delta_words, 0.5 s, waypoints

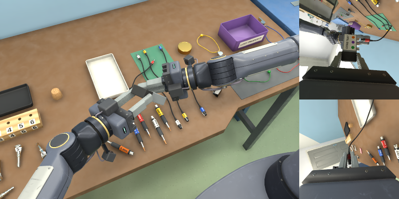R -10 602 453, -95 32 -4, 33 94 -13, 11. L -16 536 381, 67 8 73, -71 34 62, 45. Camera 761, 1 82 57, 100 -2 0

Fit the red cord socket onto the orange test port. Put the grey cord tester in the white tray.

R right 8 up 4 near 7 tipaway 0 close 10 L left 1 down 1 away 1 ccw 1 tipleft 1 close 10
